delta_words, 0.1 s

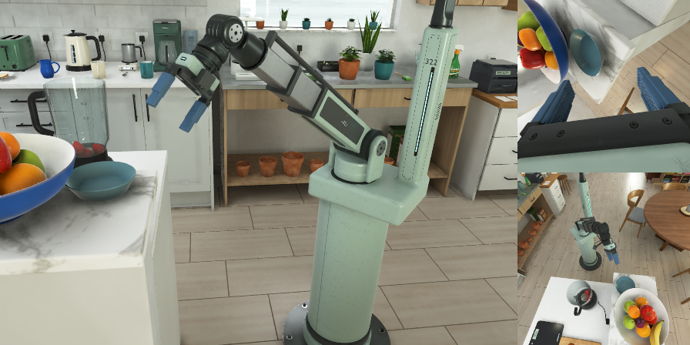R -180 282 864, -51 72 -47, 53 69 49, 94. Camera 616, 1 43 90, 100 -3 0

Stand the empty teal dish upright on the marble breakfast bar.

done
